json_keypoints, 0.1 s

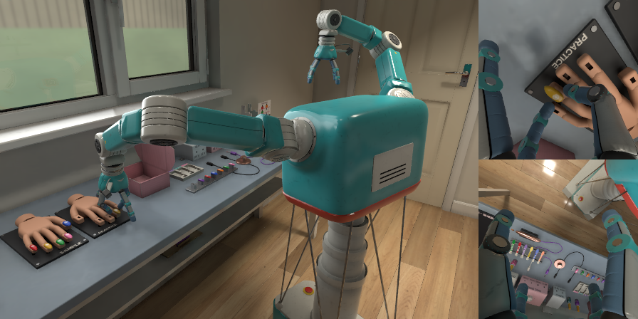R 328 -186 373, 0 0 -100, 0 100 0, 126, tips 0 -73 123, 72 0 123, 0 72 123, -72 0 123. L 369 643 51, 13 5 -99, -32 95 0, 21, tips 0 18 123, 86 0 116, 0 -16 123, -86 0 117. Base. Camera -557 834 560, 76 -53 -37, -57 -82 0
{"right": {"points": [328.0, -185.7, 492.5, 328.3, -258.7, 372.4, 328.6, -112.6, 372.6], "thumb": [0.0, -72.6, 123.2], "index": [72.4, 0.0, 123.3], "middle": [0.0, 72.4, 123.3], "ring": [-72.4, 0.0, 123.3]}, "left": {"points": [353.0, 637.8, 169.6, 362.3, 662.4, 50.8, 375.1, 624.0, 50.7], "thumb": [0.0, 17.9, 123.3], "index": [86.2, 0.0, 116.1], "middle": [0.0, -16.0, 122.7], "ring": [-85.9, 0.0, 116.7]}, "base": [0.0, 0.0, 0.000]}

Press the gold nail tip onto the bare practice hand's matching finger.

{"right": {"points": [327.9, -185.8, 492.4, 328.1, -258.7, 372.3, 328.4, -112.6, 372.5]}, "left": {"points": [353.3, 637.8, 169.9, 363.9, 658.6, 51.0, 374.1, 627.9, 51.0], "thumb": [0.0, 12.5, 123.3], "index": [96.5, 0.0, 108.3], "middle": [0.0, -12.5, 123.2], "ring": [-96.5, 0.0, 108.6]}}
